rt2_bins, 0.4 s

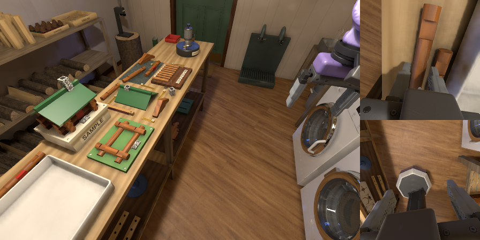R 480 -300 1208, 0 0 -100, -22 -97 0, 94. L 85 742 898, 0 -1 -100, -27 -96 1, 34. Base. Camera 130 8 1489, 68 7 -73, 10 -100 0

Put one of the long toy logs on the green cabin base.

0 128 128 128 128 128 128 0 128 128 110 128 128 128 161 128 128 128
